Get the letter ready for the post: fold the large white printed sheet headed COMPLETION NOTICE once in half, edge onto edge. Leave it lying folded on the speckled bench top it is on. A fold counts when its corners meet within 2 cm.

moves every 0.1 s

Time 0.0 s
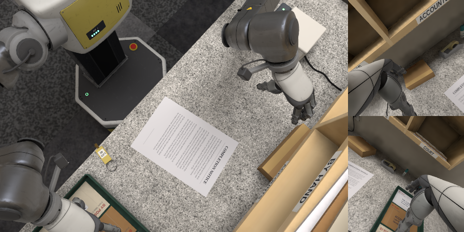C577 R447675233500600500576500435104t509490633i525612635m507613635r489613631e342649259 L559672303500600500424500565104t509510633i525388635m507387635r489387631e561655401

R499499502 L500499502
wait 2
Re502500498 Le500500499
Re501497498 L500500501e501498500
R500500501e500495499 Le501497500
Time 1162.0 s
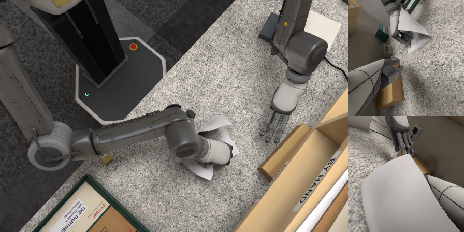C577 R527730277502600499598498479006t516535633i517567635m507547580r489543571e413682276 L578719311531595491549492587040t530396601i529345605m505334610r481344605e561607397

Rt500503500i500496499m500500499r500500499
Rt500499501i500499500m500501500r500500501
Rt500501500i500498500r501500500
Rt500505499i501495499m500500499r500500498
Rt500499500i500501500m500500501r499500500
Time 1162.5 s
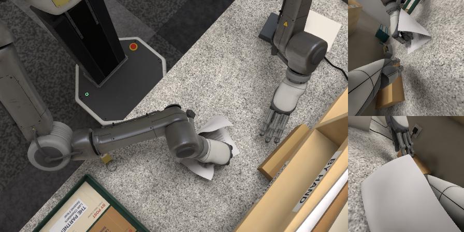C577 R527730277502600499598498479003t516537634i517564635m507547579r490544571e413682276 L578719311531595491549492587040t530396601i529345605m505334610r481344605e561607397

Rt499497501r500500501
Ri499504501
Rt499496502
Rt499495501
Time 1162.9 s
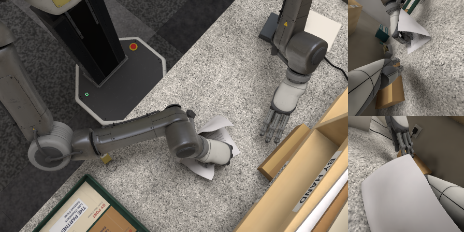C577 R527730277502600499598498479004t516537634i517567635m507547581r490544571e413682276 L578719311531595491549492587040t530396601i529345605m505334610r481344605e561607397

Rt499495501
hold
Rt499495501
hold
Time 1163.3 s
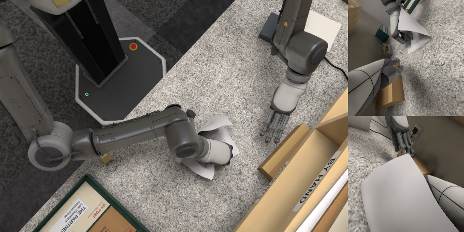C577 R527730277502600499598498479005t516536634i517567635m507547581r490544571e413682276 L578719311531595491549492587040t530396601i529345605m505334610r481344605e561607397

Rt499494501
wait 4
R498499500
R498496500500499499500
R498493499
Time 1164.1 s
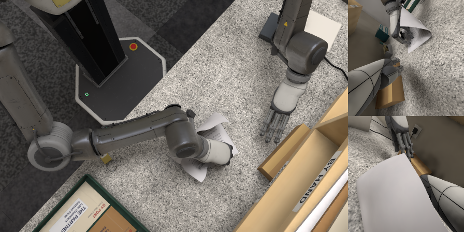C577 R527729277503600499598497479009t515531635i517567635m507547581r490544571e412682276 L578719311531595491549492587040t530396601i529345605m505334610r481344605e561607397

R499491499
R500489499t500503500
R500489499t501504499
R501489497
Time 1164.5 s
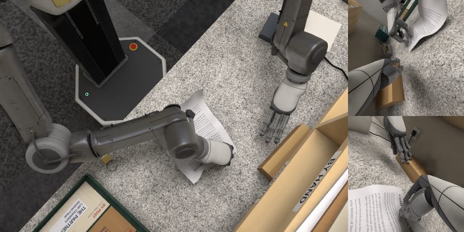C577 R527726276503600499598497480008t516533635i517567635m507547581r490544571e412681274 L578719311531595491549492587040t530396601i529345605m505334610r481344605e561607397

R503489496
R504488494
R504488493
R505487493
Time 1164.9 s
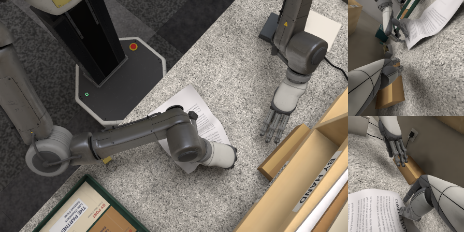C577 R529721274503600500598497480007t516534634i517567635m507547581r490544571e414678273 L578719311531595491549492587040t530396601i529345605m505334610r481344605e561607397

R505487493
R505487493500499500500
R505487493
R505486493500499500500
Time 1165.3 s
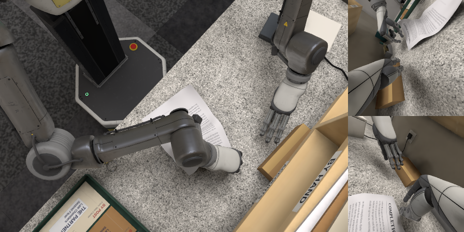C577 R531716270503600500598497480007t516534634i517567635m507547581r490544571e417675270 L578719311531595491549492587040t530396601i529345605m505334610r481344605e561607397

R505487493500498500500
R505487493
R505486492500498499500
R504486493500498499500
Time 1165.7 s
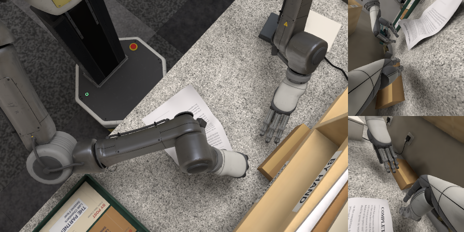C577 R534711267503600500598497483007t516534634i517567635m507547581r490544571e419671268 L578719311531595491549492587040t530396601i529345605m505334610r481344605e561607397

R503485493500498500500
R502484495499497500500
R500483496499497500500
R500481497500497500500
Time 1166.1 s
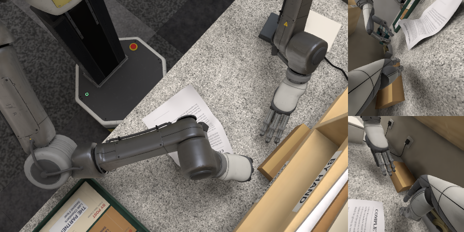C577 R535705265503600499599497487007t516534634i517567635m507547581r490544571e420667265 L578719311531595491549492587040t530396601i529345605m505334610r481344605e561607397

R499480497500496500500
R498479497500496500500
R498478497500496500500
R498478498501496500500e503484491
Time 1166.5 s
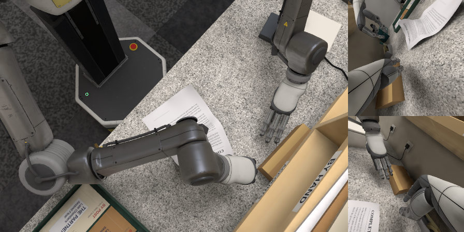C577 R535696263503600499600496492007t516534634i517567635m507547581r490544571e421662262 L578719311531595491549492587040t530396601i529345605m505334610r481344605e561607397

R498478498500496500500e503483491
R498485499
R499494500500499500500
hold
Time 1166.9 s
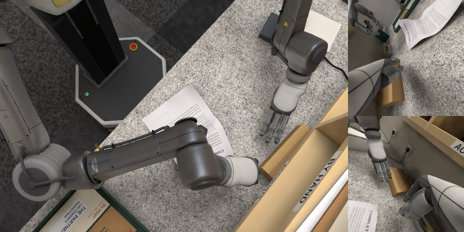C577 R535691262503600500600497496007t516534634i517567635m507547581r490544571e421657259 L578719311531595491549492587040t530396601i529345605m505334610r481344605e561607397

hold
L496489518
L493479535
L490476543
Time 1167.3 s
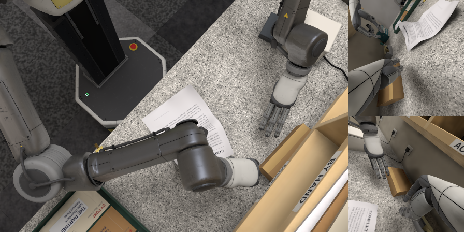C577 R535691262503600500600497496007t516534634i517567635m507547581r490544571e421657259 L577715317532594491549491587040t530396601i529345605m505334610r481344605e563604406

L485478542500500501500
L478480538501501503500
R498500501500501500500t500497500i500503500 L473482534501503504500
R495501505500507500500t499494500i500506500 L468482534500504505500
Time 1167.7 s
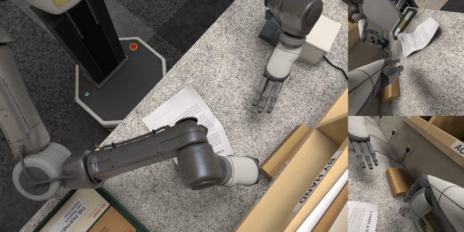C577 R535691263503600500600497496007t516534634i517567635m507547581r490544571e421657259 L571707332530595491550493586040t530396601i529345605m505334610r481344605e565597424

R492501511500514500500t499491500i500509500 L465483536500503505500
R490500515500518500500t498490500i499510500 L463483538501503506500
R490500515500518501500t498490500i499511500 L462484538501504506500
R490502513500518501500t499490500i500511500 L461486537500504506500
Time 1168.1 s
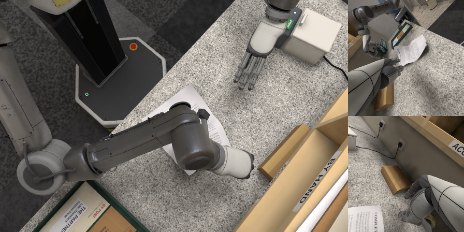C577 R531691268503600499596497473025t514522634i516580635m507547581r490544571e420663262 L554699348522597489556497583040t530396601i529345605m505334610r481344605e563591439

R491503512500518500500t499493500i500507500 L461489537500504506500
R492502513500518500500 L462492536501504506500
R492502512500518501500 L463495536501503505500
R492503511500518501500 L464499536500502503500
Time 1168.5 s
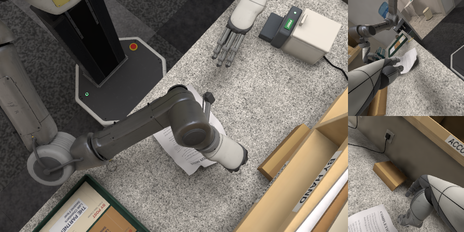C577 R528692272503600499586497449035t513515634i516586635m507547581r490544571e422669268 L539695363514598487560501580040t530396601i529345605m505334610r481344605e560589453

R493503510500518501500 L465503536498501500500
R494503510500518501500 L466507535498500498500
R494503509500518501500 L467511535498500497500
R495504507500518500500e513506512 L469514534498500497500e486524533
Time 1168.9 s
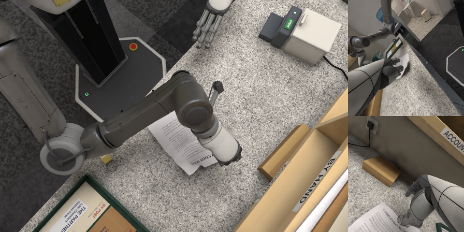C577 R526694276502600499571498430035t513515634i516586635m507547581r490544571e426674274 L527697376516598485561502579040t530396601i529345605m505334610r481344605e554599472

R495504505500518500500 L471515531497500498500e488518525
R496504505500518501500 L481510519e493510514
R496505505500518501500 L492504507
R497505505499518500500
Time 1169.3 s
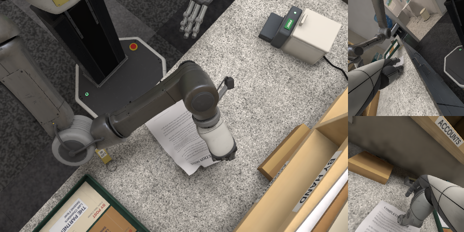C577 R524696279501600499548499412035t513515634i516586635m507547581r490544571e431677279 L517702386519597482561503579040t530396601i529345605m505334610r481344605e550604480

R496505505499518500500
R496505505500517501500
R499504507500516500500e515496507
R503503509500514499500e515454464
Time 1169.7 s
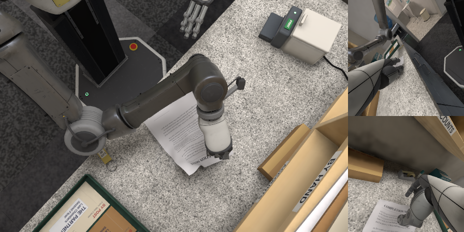C577 R524698281501600499524498403035t513515634i516586635m507547581r490544571e436679285 L518702386518597482561503579040t530396601i529345605m505334610r481344605e550604480

R497505503500514500500e513433446
R490507496500516502500e512447465
R492508500502516501500e515463484
R496507504502517500500e519466491 L498499501
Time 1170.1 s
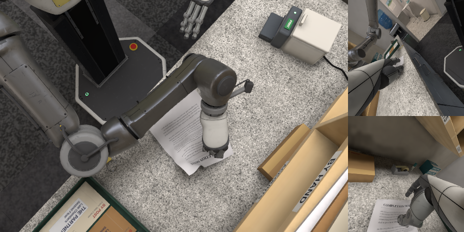C577 R522702282500600498502498400036t513515634i516586635m507547581r490544571e442657270 L517702386518597482561503579040t530396601i529345605m505334610r481344605e550604479

R497506503501518500500e520470496
R497507502500518501500e519476501
R498508502500518501500e518481505
R498508502501518500500e517486507
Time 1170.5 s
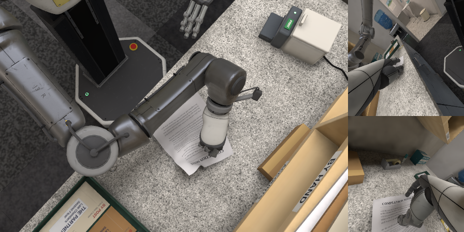C577 R522705283499600498476498403036t513515634i516586635m507547581r490544571e450647270 L517702386518597482561503579040t530396601i529345605m505334610r481344605e550604480

R498508501501518500500e515490508
R498508501500516500500e513493508
R498504501500509500500
hold
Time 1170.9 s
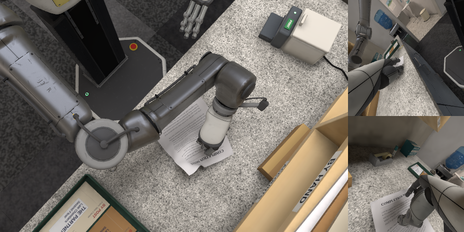C577 R522708284499600498456498410036t513515634i516586635m507547581r490544571e454644272 L518702386518597482561503579040t530396601i529345605m505334610r481344605e550604480

hold
hold
hold
hold
L499500499
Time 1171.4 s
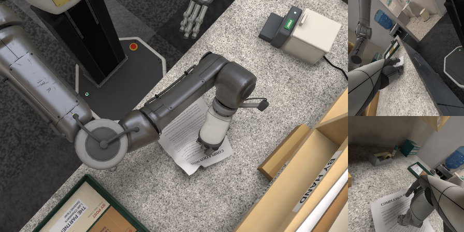C577 R522708284499600498456498410036t513515634i516586635m507547581r490544571e454644272 L517702386518597482561503579040t530396601i529345605m505334610r481344605e550604480

hold
R498499499
L499499500500500499500
hold
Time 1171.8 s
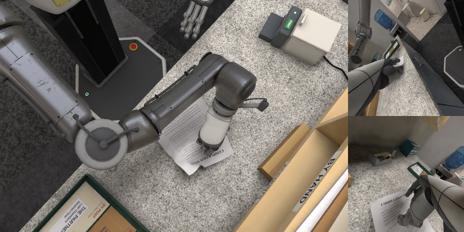C577 R522708284499600498456498410036t513515634i516586635m507547581r490544571e454644272 L518702386519597482561503579040t530396601i529345605m505334610r481344605e550604479

Lt500501501i500501501
Lt497514513i497507508m499514512r501504504
Lt491541529i493520518m499559526r502533522
Lt485576533i490529522m500602501r505587515
